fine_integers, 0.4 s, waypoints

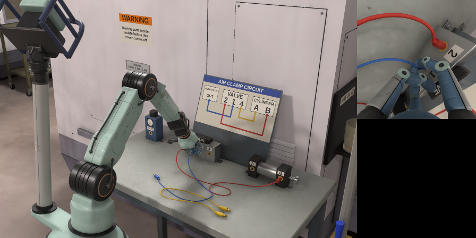R 634 56 46, 53 -1 -85, 85 -1 53, 15, tips 0 28 101, 8 -2 140, -9 -1 140. Base. Camera -734 -939 958, 72 57 -40, 62 -78 -1
63405,5581,4606,19146,18905,5356,1452,0,2839,10149,837,-160,14043,-878,-128,14049,0,0,0

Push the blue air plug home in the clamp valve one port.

63275,5579,4659,19153,18924,5323,2560,0,2840,10224,1760,342,13955,-1799,376,13956,-39,1,1
